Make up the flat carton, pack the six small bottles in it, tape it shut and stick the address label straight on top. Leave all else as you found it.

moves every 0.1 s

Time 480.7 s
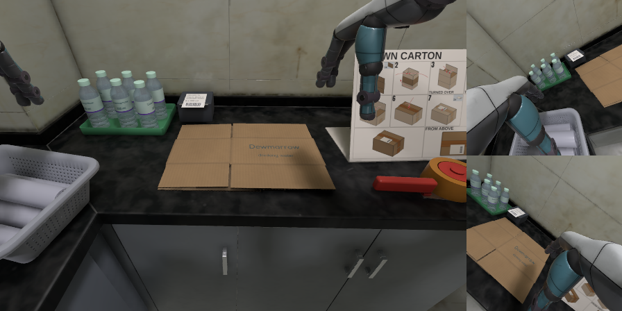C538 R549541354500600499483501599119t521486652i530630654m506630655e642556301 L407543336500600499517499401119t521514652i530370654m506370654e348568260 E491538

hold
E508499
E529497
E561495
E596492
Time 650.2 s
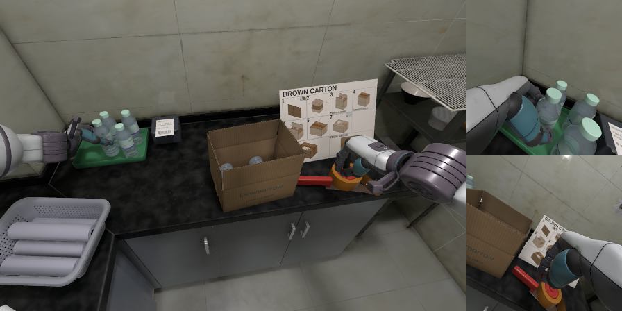C546 R578625359496596526484474595000t520551652i531565655m506565654e656580229 L370649421542573553579500439049t521478653i530408655m505409654e334546285 E520546

L504440496501502501500
L507440494501504501500e490497470
L509441493500505502500e492498472
L510443493500506502500
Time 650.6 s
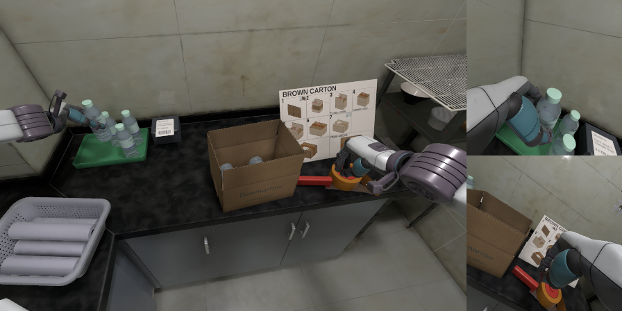C546 R578625360496596526484474595000t520551652i531565655m506565654e656580229 L372624419543574552576501436049t521478653i530408655m505409654e330545274 E520546

L514449491500507503500
L520459487501510504500t503485498
L530471482501514505500
L536481479501517507500
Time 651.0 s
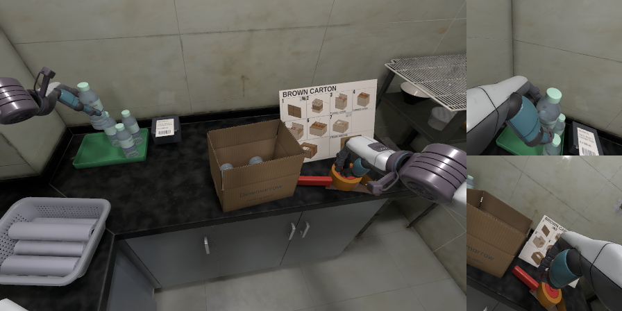C546 R578625360496596526484474595000t520551652i531565655m506565654e656580229 L378609415544576548569505428049t521478653i530408655m505409654e328543266 E520546

L540489478501518507500
Rt501503499 L540491479501519508500e499497494
L541493480500519508500e499499496
L541492480500519507500
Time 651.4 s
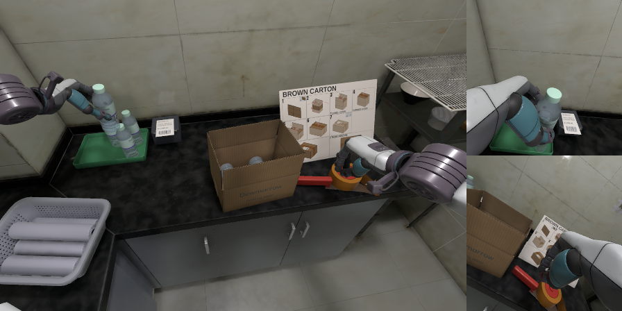C546 R578625360496596526484474595000t520552652i531565655m506565654e656580229 L396604405546581536546513412049t522478653i530408655m505409654e328541263 E520546

L542493480500519507500
L542492481501519507500
L543492483501519508500
L543493485500519508500
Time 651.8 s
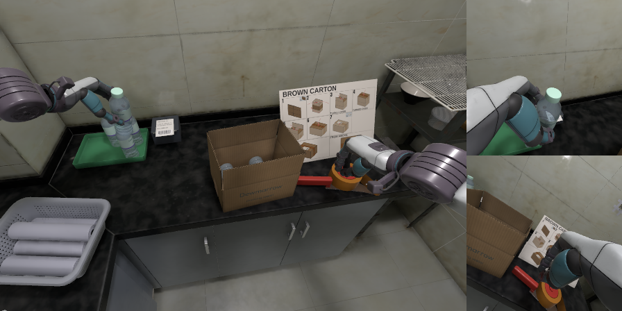C546 R578625360496596526484474595000t520552652i531566655m505565654e656580229 L413601397545586525520518404049t522478653i530408655m505409654e328539265 E520546

L543492487500519508500
L544493487500519507500
L544492488500519507500
L544492488500519508500
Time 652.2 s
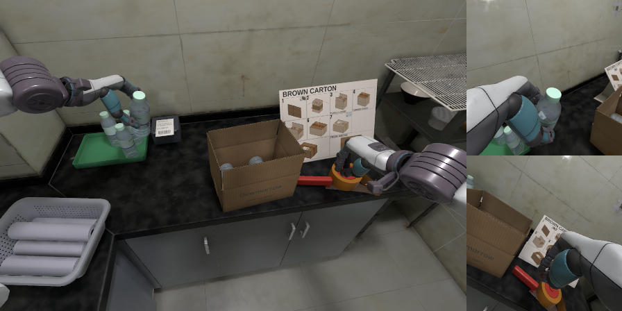C546 R578625359496596526484474595000t520552652i531566655m505565654e656580229 L428599392540590515496518402049t522478653i530408655m505409654e330539273 E520546

L544492489501519508500
L545492491501519508500
L545492493500518508500
L546492494500518508500
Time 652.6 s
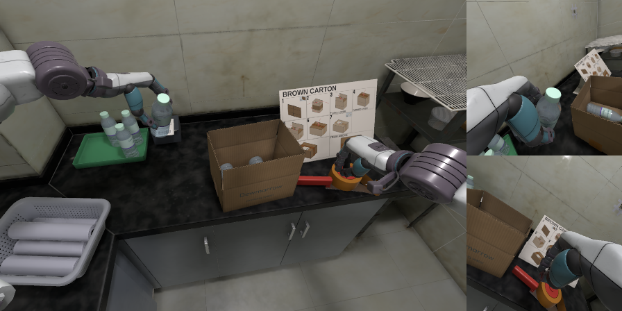C546 R578625360496596526484474595000t520552652i531566655m505565654e656580229 L448596387531595505465517408049t522478653i530408655m505409654e334541285 E520546

L546493494500519507500
L546492494500519507500
L546491495501519508500e524504544
L547492496501518508500e528501546
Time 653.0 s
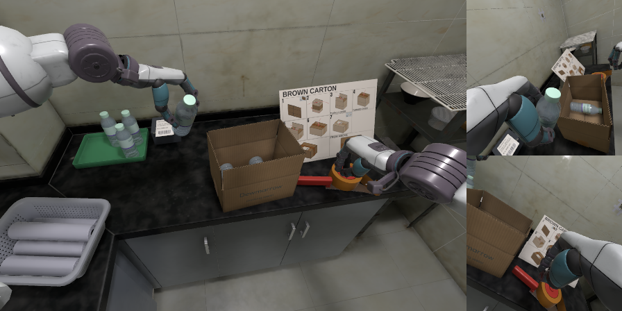C546 R578625359496596526484474595000t520552652i531566655m505565654e656580229 L465594385521598499441512420049t522478653i530408655m505409654e342544302 E520546

L548492498501518508500
L549494499500518508500
Rt501502499 L548498500500519508500
L548500501501519508500
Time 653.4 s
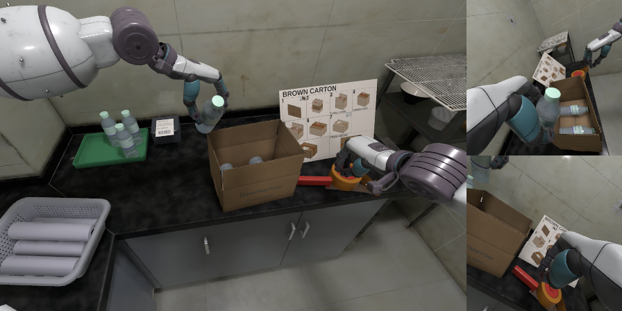C546 R578625359496597526484474595000t520552652i531566655m505565654e656580229 L484592384509599495422504438049t522478653i530408655m505409654e355545321 E520546

L548503502501518508500
Rt501502500 L549504503501518508500e548499543
L549507504501518507500e550498540
L547509504501517507500
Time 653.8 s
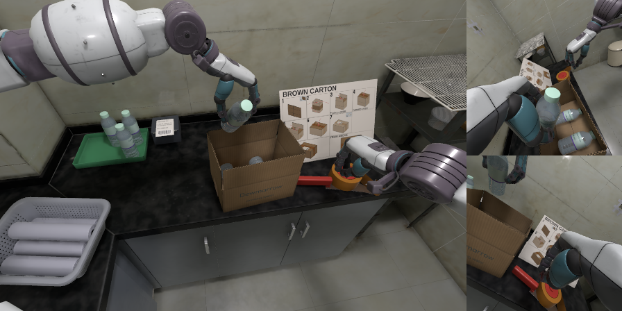C546 R578625360496596526484474595000t520551652i531565655m505565654e656580229 L503594385497600496409496460049t522478653i530408655m505409654e374545338 E520546

L537510504501514506500
L525508503500509504500
L512503502500504502500
hold
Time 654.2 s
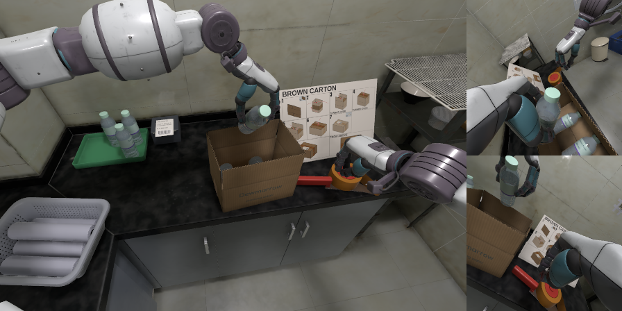C546 R578625359496597526484474595000t520552652i531565655m506565654e655580229 L514598387490599496404489473049t522478653i530408655m505409654e387546346 E520546

L499498499
L499499499501500499500
hold
hold
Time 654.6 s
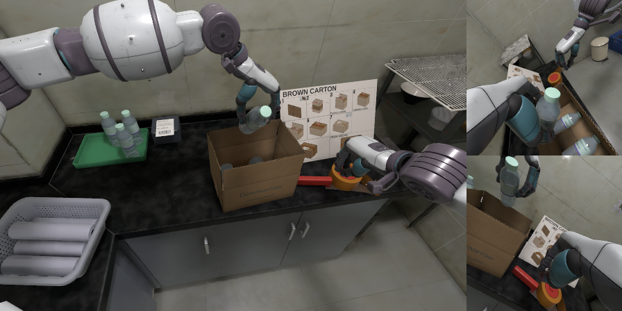C546 R578625360496596526484474595000t520552652i531565655m505565654e656580229 L514598387490600497404490473049t522478653i530408655m505409654e387546346 E520546

L500510500
L498524499
L497541499e499514498
L497549499e499516498
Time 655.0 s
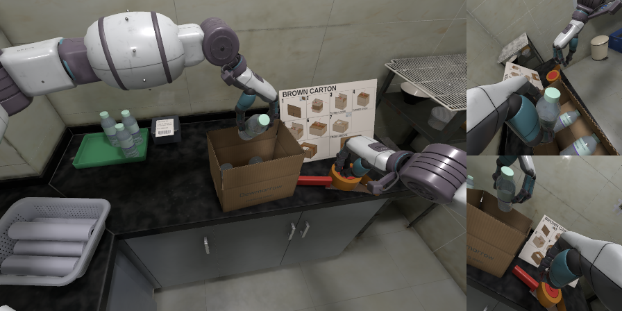C546 R578625360496596526484474595000t520552652i531565655m506565654e656580229 L514607387490599497404490473049t522478653i530408655m505409654e386550346 E520546

L497554499500500501500e500519498
L497556499e501522498
L498555499500500500500t500485498i499510499m501504499e502521498
L499554499e503521498
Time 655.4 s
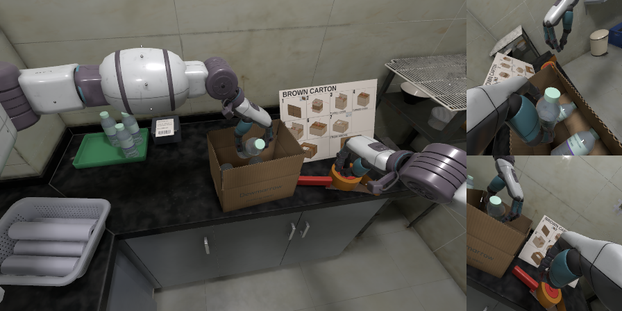C546 R578625360496596526484474595000t520552652i531565655m506565654e656580229 L513629386489599497404489473049t522478653i530408655m505409654e387558345 E520546

L500551499e504521499
L500544500e505519499
L500536500e504515499
L500529500e504512499
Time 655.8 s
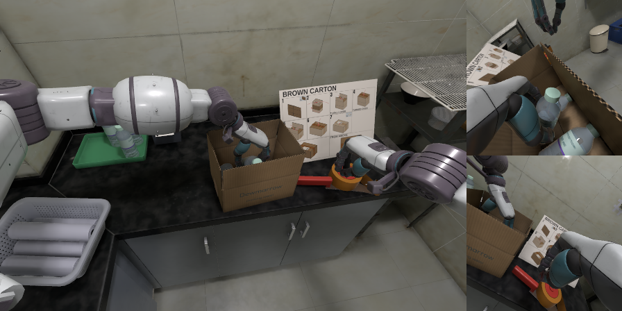C546 R578625359496596526484474595000t520552652i531565655m505565654e656580229 L512646386489599496404489473049t522478653i530407655m506409654e389565345 E520546

L500525499e504510500
L500524499
L500520500
L500515500
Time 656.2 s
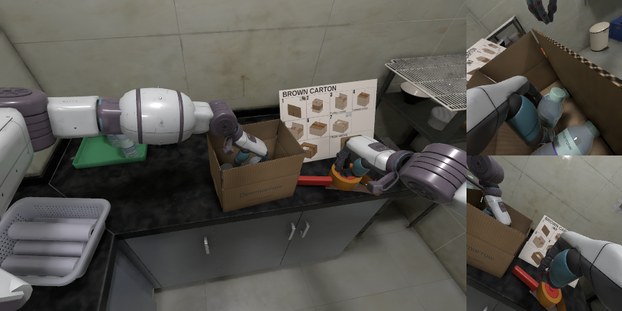C546 R578625360496596526484474595000t520552652i531565655m506565654e656580229 L513656386490599497404489473049t522478653i530408655m506409654e390569345 E520546

L499512500
hold
Li500507499
hold
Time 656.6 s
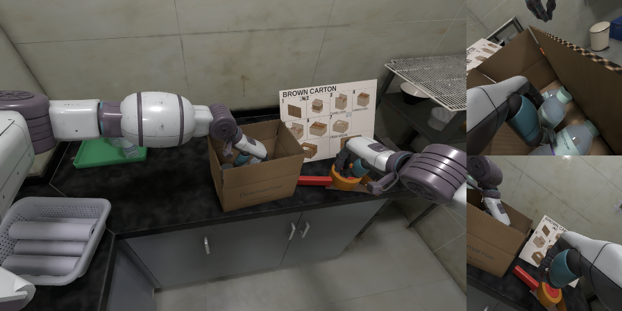C546 R578625360496596526484474595000t520552652i531565655m505565654e656580230 L513659386491600498404490473049t522480654i530410655m506410653e390570345 E520546

hold
L501500501500500500500
hold
hold
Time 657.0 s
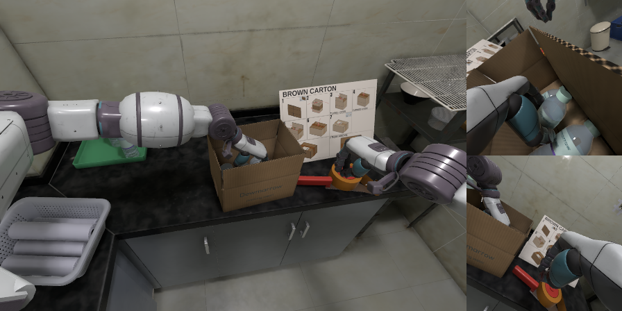C546 R578625360496596526484474595000t520552652i531565655m505565654e656580229 L513658386491600498404491473050t522479654i530409655m506410654e390570344 E520546

hold
hold
hold
L500499500500500500500
hold
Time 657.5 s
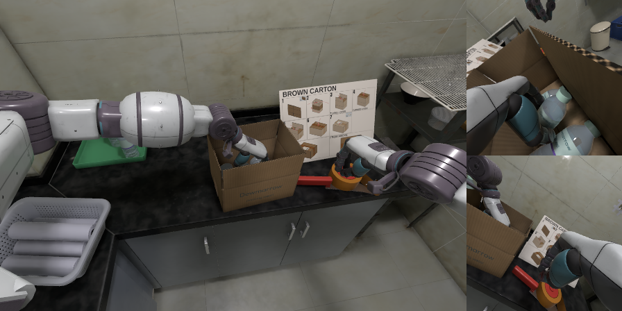C546 R578625360496596526484474595000t520552652i531565655m506565654e656580229 L513658386491600498404491473050t522479654i530409655m506410654e390570344 E520546

hold
hold
L500499500500500500500
hold
hold
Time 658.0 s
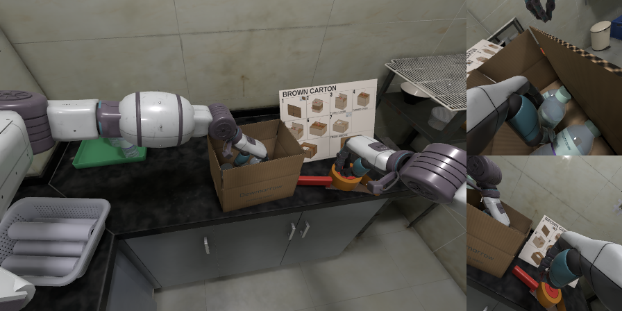C546 R578625359496596526484474595000t520552652i531565655m505565654e656580229 L513658386491600499404491473050t522479654i530409655m506409654e390570344 E520546

hold
L500501500t500488499i500506499m500502500
Lt500497500i500502500m500501500
Lt500501500i500499500m500499500
hold
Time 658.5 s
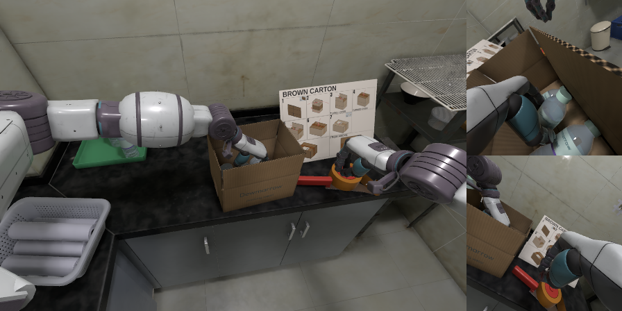C546 R578625360496596526484474595000t520552652i531565655m505565654e656580229 L513658386491600499404491473051t522480654i530408655m506409654e390570344 E520546

Lt500500499i500498500m500499500
Lt500501500m500498500
Lt500504500i500495500m500495500
Lt500505500i500489499m500491500
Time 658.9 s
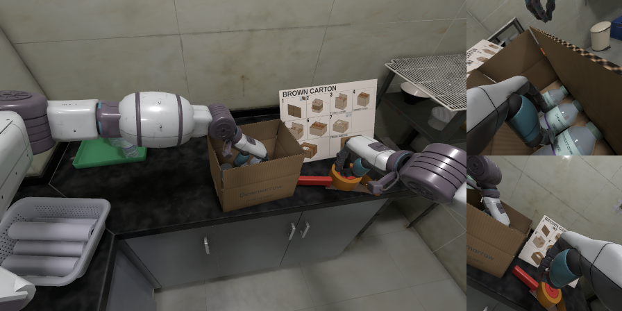C546 R578625360496596526484474595000t520552652i531565655m505565654e656580229 L513658386491600499404491473054t522482654i530407655m506408654e390570344 E520546

Lt500503499i500489499m500490500
Lt500501500i500490500m500491501
Lt500499500i500493500
L501501500i500498500m500499500
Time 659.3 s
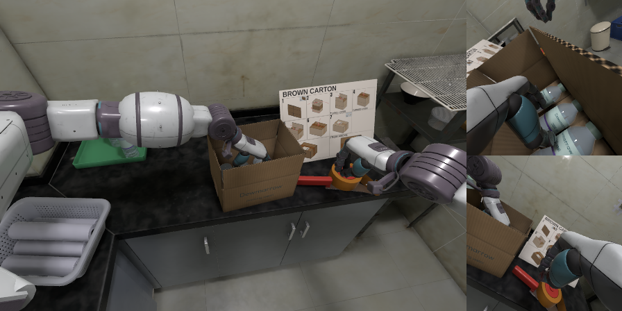C546 R578625359496596526484474595000t520552652i531565655m505565654e656580229 L513658386491600498404491473068t522484653i530396655m506397655e390570344 E520546

Li500503500m500503500
Li500505500
Lm500503500
hold
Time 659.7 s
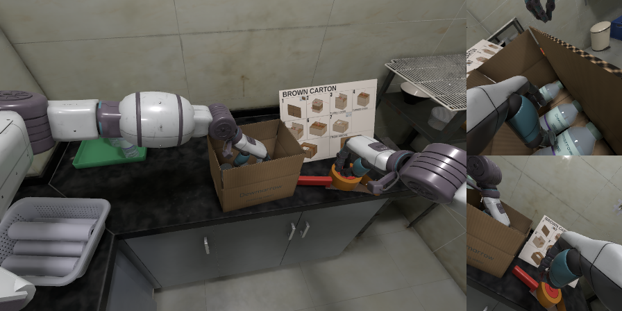C546 R578625360496596526484474595000t520552652i531565655m505565654e656580229 L513658386491600498404491473063t522484653i530400654m506400655e390570344 E520546

hold
L500495501498500501500
L499486501498500502500
L499468501
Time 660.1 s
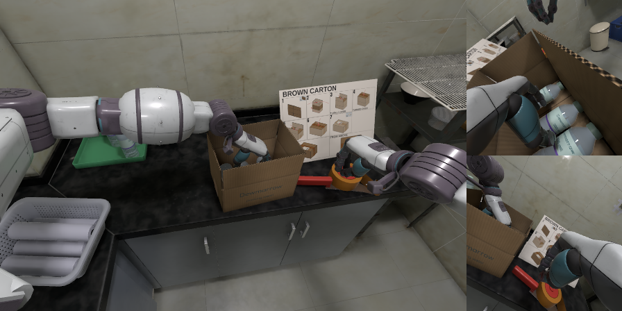C546 R578625359496596526484474595000t520552652i531565655m505565654e656580229 L513656386490599497404489473063t522484653i530401654m506401654e390569344 E520546

L500454500500500500500
L500445500e492476501
L500443499500500499500e492475501
L500442500500500498500e492476500
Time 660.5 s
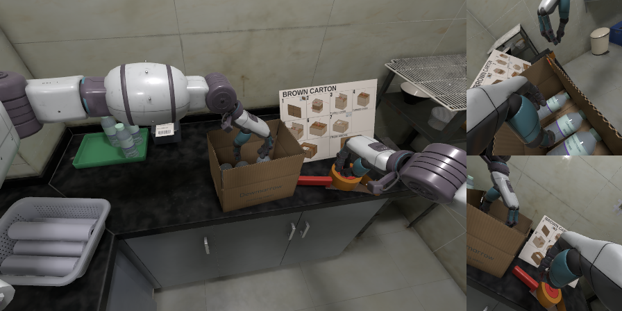C546 R578625359496596526484474595000t520552652i531565655m505565654e656580229 L513633386491600498404491473063t522484653i530401654m506401654e387561345 E520546

L501443501500500497500e492480498
L498446501500499497500e490481497
L492453503500496496500e486484494
L481467505500491495500e477489487
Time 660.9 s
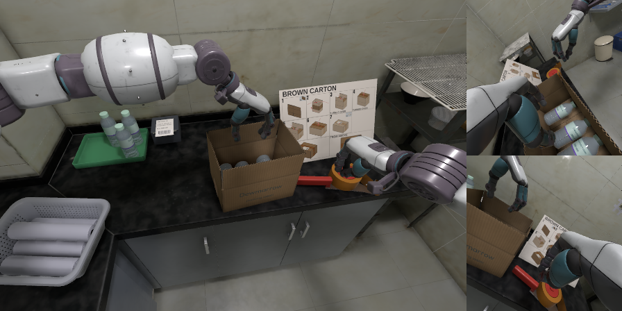C546 R578625359496597526484474595000t520552652i531565655m506565654e656580229 L511614387495600498404495471063t522484653i530401654m506401654e382553343 E520546

L472477508500487493500
L464487510499484493500
L461493510499482493500
L461493510499481492500
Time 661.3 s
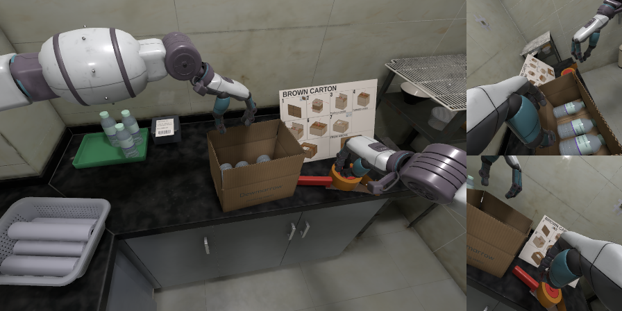C546 R578625359496596526484474595000t520552652i531565655m505565654e656580229 L498607391506600498414504449063t522483653i530401654m506401654e369551334 E520546

L461494509499481492500
L461498508499482492500
L461499508500482492500
L461504508500482492500e472494468
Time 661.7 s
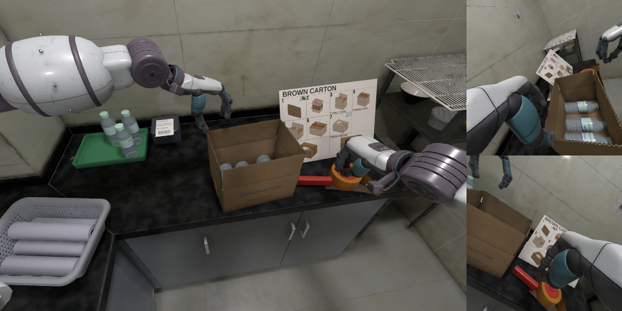C546 R578625359496596526484474595000t520552652i531565655m505565654e656580229 L484606394517599500429512431063t522483653i530401654m506401654e356551321 E520546

L461506508500482492500
L461507507499482493500
L461508506499481493500
L461507506500481492500
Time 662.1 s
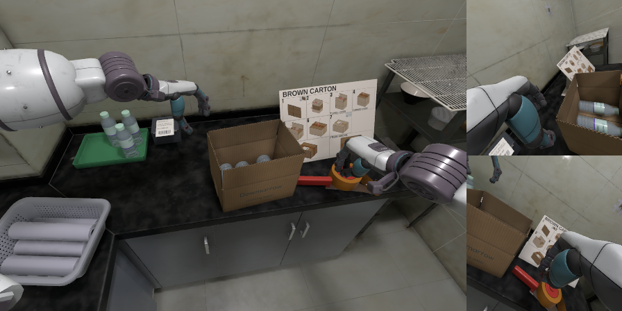C546 R578625360496596526484474595000t520552652i531565655m505565654e656580229 L467609397528596505453518413063t522483653i530401654m506401654e346549309 E520546

L461508505500482492500
L461508505500482492500
L461507505499481493500
L461508505499481493500
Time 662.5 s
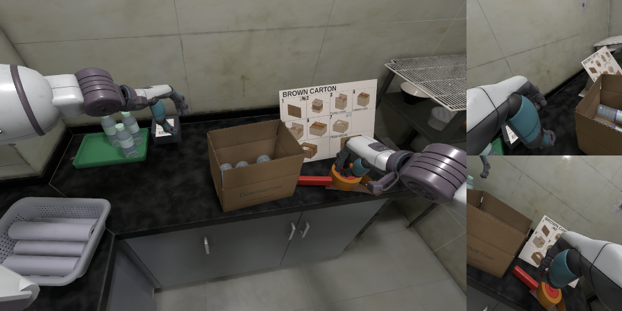C546 R578625360496596526484474595000t520552652i531565655m505565654e656580229 L452611400536593513479521405063t522483653i530401654m506401654e339546297 E520546

L462507505499482493500
L462508504500482492500
L461507503500481492500
L461508502500481492500
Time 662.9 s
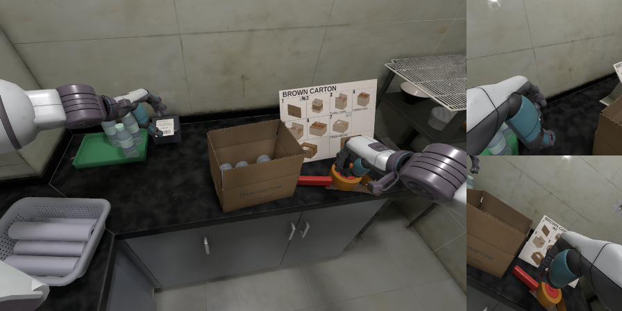C546 R578625360496596526484474595000t520552652i531565655m505565654e656580229 L436614401541588522506522403063t522483653i530401654m506401654e335543288 E520546

L462507503499481493500
L462508503499482493500
L462508503499482493500e494499485
L461508502500481492500e494499483
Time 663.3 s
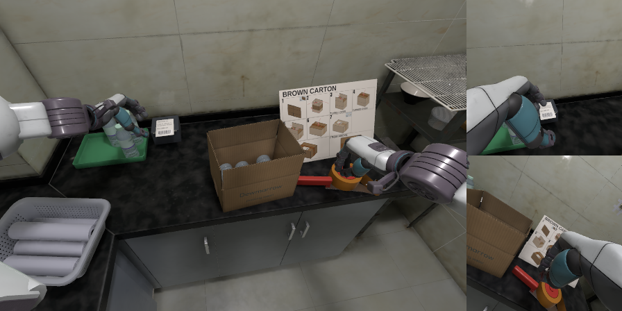C546 R578625360496596526484474595000t520552652i531565655m505565654e656580229 L423617403543585531529519406063t522483653i530401654m506401654e332540281 E520546

L462507502500481492500
L461509500499481493500
L462507501499481493500
L463507501499481493500
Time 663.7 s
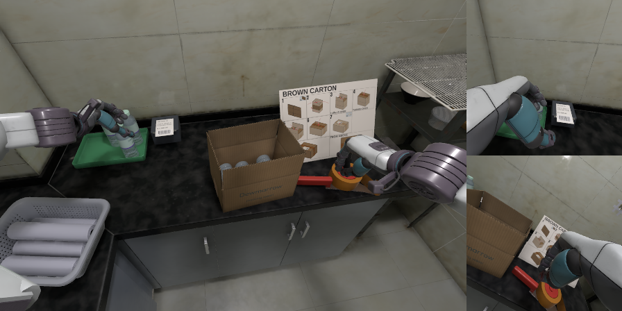C546 R578624359496596526484474595000t520552652i531565655m505565654e656580229 L407619403543580542555514417063t522483653i530401654m506401654e331539276 E520546

L463508501500482493500
L463513500500482493500
L462519500499482493500
L463527501499482492500
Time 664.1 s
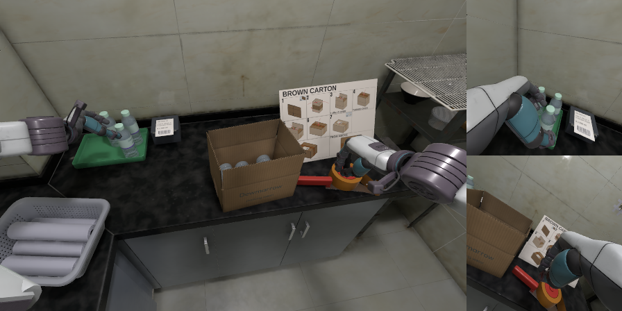C546 R578625359496596526484474595000t520552652i531565655m505565654e656580229 L390624404539576553577506436063t522483653i530401654m506401654e330538273 E520546

L467533503499483493500
L479537509499486495500
L492537516499490497500
L503531518
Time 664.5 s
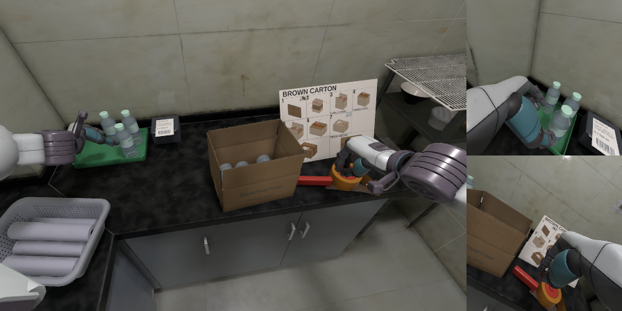C546 R578625359496596526484474595000t520552652i531565655m505565654e656580229 L383637407535573558586499449063t522483653i530401654m506401654e332541280 E520546

L507522515
L505510508
L502503502
hold
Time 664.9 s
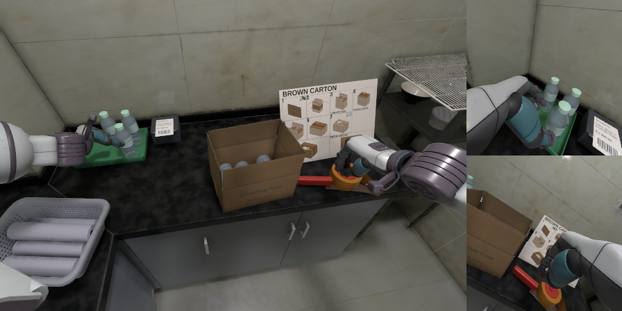C546 R578625359496596526484474595000t520552652i531565655m505565654e656580229 L384642411534573559587499450063t522483653i530401654m506401654e334544286 E520546

hold
hold
L504509508t500504500i500496500m500496500
L508518515t500506500i500494500m500494500
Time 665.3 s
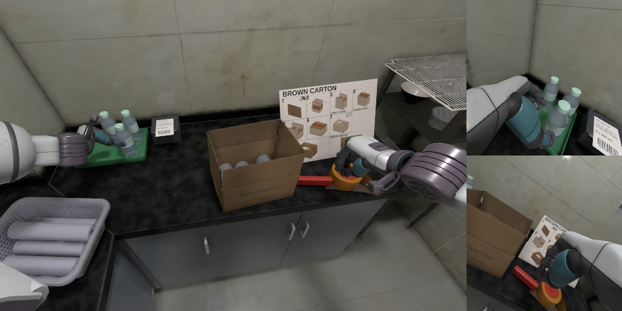C546 R578625359496596526484474595000t520552652i531565655m505565654e656580229 L385644413534573559587499450066t522485653i530399654m506399654e334545287 E520546

L512524519
L511523519
L509518515
L505512509
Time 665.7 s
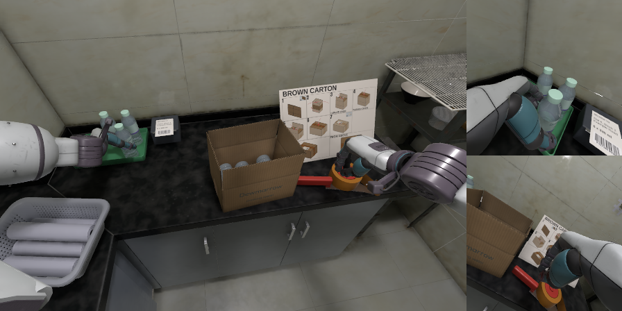C546 R578625359496597526484474595000t520552652i531565655m505565654e656580229 L389653419534574558587499450074t521489653i530395654m506395654e339551296 E520546

L502505503
L500501501
hold
hold
hold
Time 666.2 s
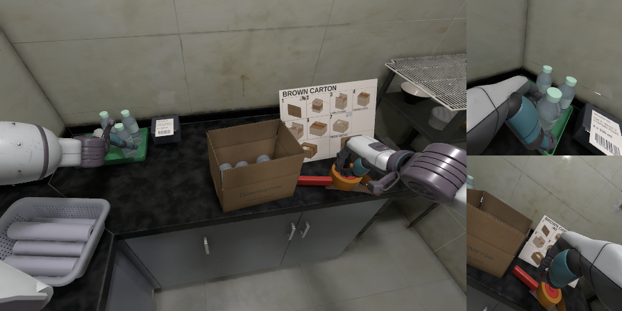C546 R578625359496596526484474595000t520552652i531565655m505565654e656580229 L389654420534574559587499450074t521489653i530395654m506395654e340552298 E520546

Lt500495500i500504500m500503500
Lt500494500i500506500m500505500
Lt500494500
Lt500496500i500505500m500505500
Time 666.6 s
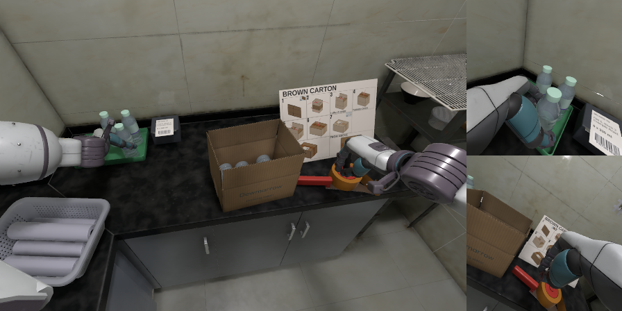C546 R578625359496596526484474595000t520552652i531565655m505565654e656580229 L389653420534574559587499450063t522484653i530400654m506399654e340552298 E520546

Lt500496500i500505500m500505500
Li500505500m500505500
Lt500496500i500505500m500505500
Lt500496500i500505500m500505500
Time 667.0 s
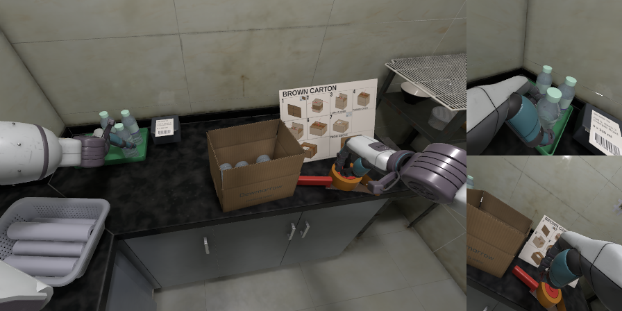C546 R578625359496596526484474595000t520552652i531565655m505565654e656580229 L389654420534574559587499450055t522480653i530405654m506405654e340552298 E520546

Lt500496500i500499500m500505500
Lt500501500i500499500m500505500
Lt500496500i500503500m500501500
Lt500490498i500508499m500502499
Lt501484498i500510499m500503499
hold
Lt501485498i500510499m500506499
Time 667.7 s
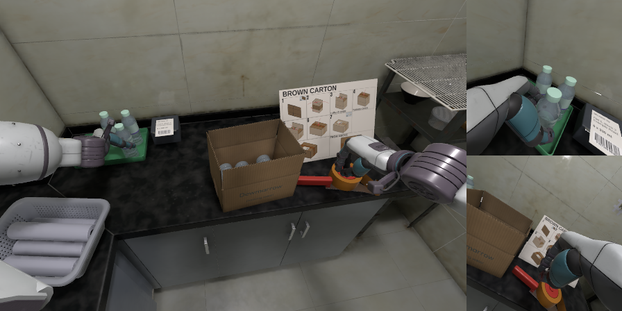C546 R578625359496596526484474595000t520552652i530565655m505565654e656580229 L389653420534574559587500450050t522478653i530408655m506408655e340552298 E520546

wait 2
Ri499497499
hold
L500499500
Ri500497499 L500491500
L501481499
L503467498501502501500
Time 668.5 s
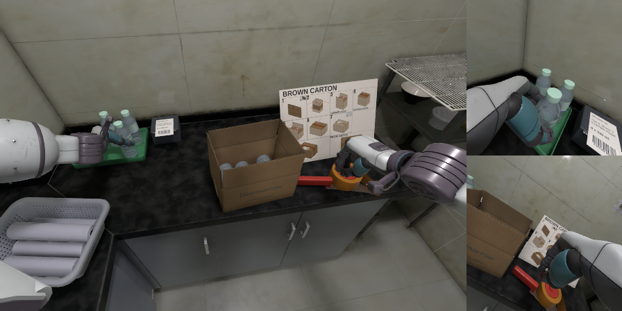C546 R578625359496596526484474595000t520551652i530565655m505565654e656580229 L390649420534574559587500450050t521478653i530408655m506408655e339550296 E520546

L507459493501505502500
L515462487500509504500
L523470481500514505500
Ri500498499 L529478479500517507500
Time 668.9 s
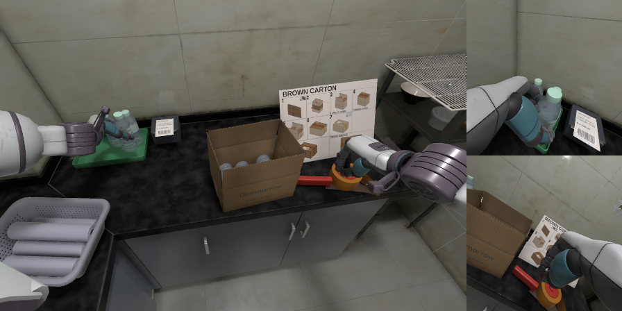C546 R578625359496596526484474595000t520551652i530565655m505565654e656580229 L397636414537576554579505438050t521478653i530408655m506408655e336546289 E520546

L530479479500519507500
L531480479500519507500
L532480479500519507500
Re499500500 L533480480500519507500e496497488
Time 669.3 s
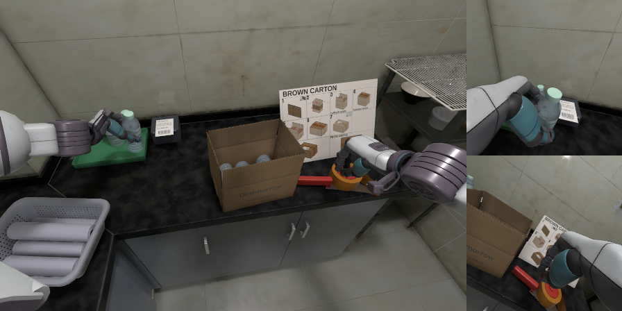C546 R578625359496596526484474595000t520552652i530566655m506565654e656580229 L408629407541580545562511423050t521478653i530408655m506408655e333542283 E520546

L532480481500519507500
L533480482500519507500
L533481481500519508500
L534481484500519508500
